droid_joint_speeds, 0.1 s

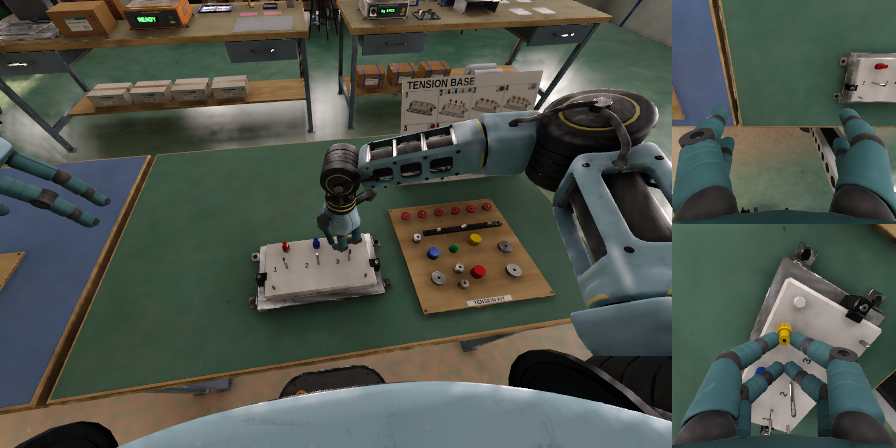R joints 97 25 -112 102 -88 70 48, 431 -58 69, 0 0 -100, -89 -46 0, 7, tips 18 -11 131, 19 12 131, -19 7 130, -19 -7 130. L joints 109 80 -80 113 -75 115 -54, 378 362 311, 0 0 -100, 0 -100 0, 112, tips 19 66 131, 19 -66 131, -19 -66 131, -19 66 131. Torso joints 689. Base. Camera 126 -8 570, 57 -8 -82, -13 -99 0

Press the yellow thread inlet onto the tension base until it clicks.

[0.01, 0.01, 0.01, 0.00, 0.02, 0.02, -0.01, 0.93, 0.000, -0.020, 0.005, 0.000, 0.021, 0.005, 0.000, 0.010, 0.005, 0.000, -0.010, 0.005, 0.00, 0.00, 0.00, 0.00, 0.00, 0.00, 0.00, 0.00, 0.000, 0.000, 0.000, 0.000, 0.000, 0.000, 0.000, 0.000, 0.000, 0.000, 0.000, 0.000, 0.000, 0.000, 0.000, 0.00]
